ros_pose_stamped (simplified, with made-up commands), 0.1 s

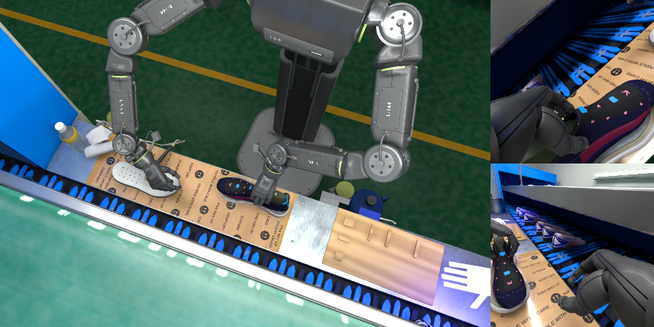R 522 -209 151, -29 50 -82, 78 62 10, 12, tips 13 22 105, 13 57 105, 6 36 62, -8 33 55, -18 32 50. L 432 26 91, -3 -11 -99, -100 2 3, 32, tips 13 -16 105, 18 -60 106, 3 -59 105, -10 -57 102, -23 -55 92. Base. Camera 753 157 1252, -32 -17 -93, -42 91 -2
right_pose: {position: {x: 0.5215, y: -0.2087, z: 0.1511}, orientation: {x: -0.401, y: -0.865, z: -0.173, w: 0.247}}
right_gripper: {position: 0.0123}
right_thumb: {thumb_x: 0.0129, thumb_y: 0.0218, thumb_z: 0.1045}
right_index: {index_x: 0.0126, index_y: 0.0569, index_z: 0.1055}
right_middle: {middle_x: 0.0056, middle_y: 0.0365, middle_z: 0.0619}
right_ring: {ring_x: -0.0080, ring_y: 0.0334, ring_z: 0.0553}
right_little: {little_x: -0.0180, little_y: 0.0324, little_z: 0.0499}
left_pose: {position: {x: 0.4323, y: 0.0263, z: 0.0913}, orientation: {x: 0.698, y: -0.714, z: 0.030, w: 0.049}}
left_gripper: {position: 0.0315}
left_thumb: {thumb_x: 0.0126, thumb_y: -0.0155, thumb_z: 0.1050}
left_index: {index_x: 0.0177, index_y: -0.0601, index_z: 0.1058}
left_middle: {middle_x: 0.0033, middle_y: -0.0592, middle_z: 0.1053}
left_ring: {ring_x: -0.0098, ring_y: -0.0574, ring_z: 0.1015}
left_little: {little_x: -0.0235, little_y: -0.0546, little_z: 0.0921}
base: {forward: 0.0000, left: 0.0000, turn_left: 0.000}

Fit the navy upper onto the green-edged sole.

right_pose: {position: {x: 0.5216, y: -0.2087, z: 0.1513}, orientation: {x: -0.401, y: -0.865, z: -0.173, w: 0.247}}
right_gripper: {position: 0.0124}
right_thumb: {thumb_x: 0.0132, thumb_y: 0.0217, thumb_z: 0.1045}
right_index: {index_x: 0.0125, index_y: 0.0573, index_z: 0.1054}
right_middle: {middle_x: 0.0056, middle_y: 0.0365, middle_z: 0.0617}
right_little: {little_x: -0.0178, little_y: 0.0324, little_z: 0.0500}
left_pose: {position: {x: 0.4312, y: 0.0262, z: 0.0897}, orientation: {x: 0.698, y: -0.713, z: 0.028, w: 0.050}}
left_gripper: {position: 0.0346}
left_thumb: {thumb_x: 0.0126, thumb_y: -0.0142, thumb_z: 0.1050}
left_index: {index_x: 0.0177, index_y: -0.0617, index_z: 0.1059}
left_middle: {middle_x: 0.0033, middle_y: -0.0608, middle_z: 0.1054}
left_ring: {ring_x: -0.0098, ring_y: -0.0600, ring_z: 0.1015}
left_little: {little_x: -0.0235, little_y: -0.0572, little_z: 0.0921}
base: {forward: 0.0000, left: 0.0001, turn_left: 0.000}
